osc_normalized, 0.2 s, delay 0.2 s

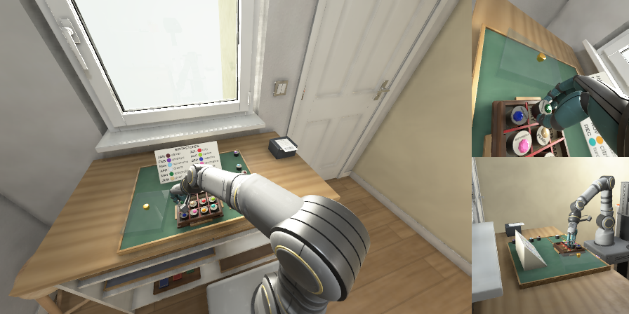R 410 226 71, 2 2 -100, 70 71 3, 21, tips 13 23 104, 18 57 105, 3 54 105. Base. Camera 22 135 569, 75 -22 -63, -28 -96 0

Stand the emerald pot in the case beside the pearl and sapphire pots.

[0.001, -0.002, -0.041, 0.000, 0.000, 0.000, 0.86, 0.000, 0.000, 0.000, 0.000, 0.000, 0.000, 0.000, 0.000, 0.000, 0.000, 0.000, 0.000]
